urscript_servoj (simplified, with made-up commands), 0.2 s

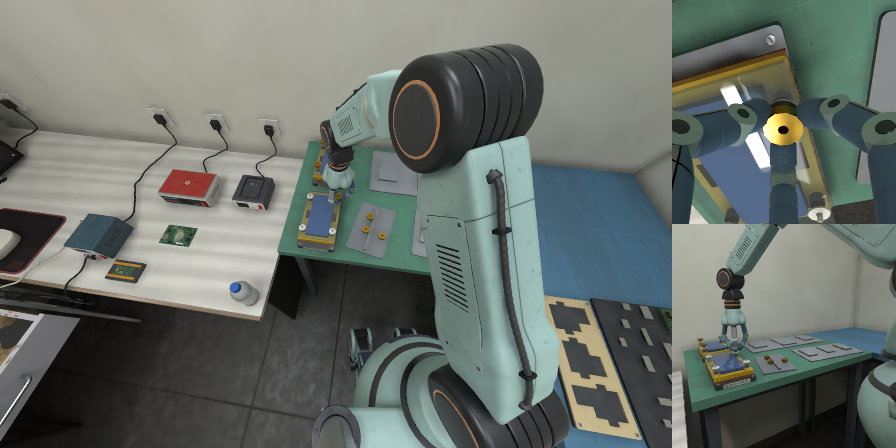R joints -22 36 93 -4 44 170, 487 200 890, 0 0 -100, -82 -57 0, 18, tips 0 -17 146, 15 9 146, -15 8 146. Torso joints 271. Base. Camera 39 210 1503, 49 0 -87, -1 -100 0
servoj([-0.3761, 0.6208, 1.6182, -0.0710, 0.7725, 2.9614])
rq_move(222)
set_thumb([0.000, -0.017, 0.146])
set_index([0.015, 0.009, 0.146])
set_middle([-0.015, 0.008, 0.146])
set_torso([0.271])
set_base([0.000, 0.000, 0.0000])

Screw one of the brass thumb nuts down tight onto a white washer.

servoj([-0.3762, 0.6212, 1.6176, -0.0710, 0.7729, 2.9528])
rq_move(248)
set_thumb([0.000, -0.010, 0.143])
set_index([0.009, 0.004, 0.143])
set_middle([-0.010, 0.002, 0.143])
